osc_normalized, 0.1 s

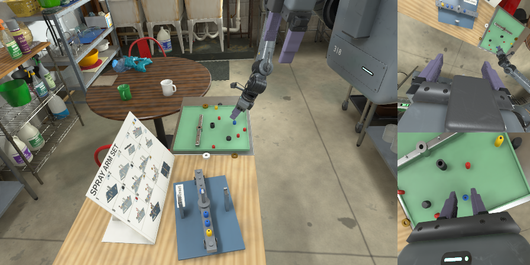R 291 -471 917, 45 -22 -86, -45 -89 -1, 33. L 306 25 1454, 15 -13 -98, 1 -99 13, 94. Base. Camera 538 587 1687, -4 -78 -63, -99 12 -8

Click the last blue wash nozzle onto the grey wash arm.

[-0.001, -0.002, -0.064, 0.000, 0.000, 0.000, 0.29, 0.000, 0.000, 0.000, 0.000, 0.000, 0.000, -1.00, 0.000, 0.000, 0.000]
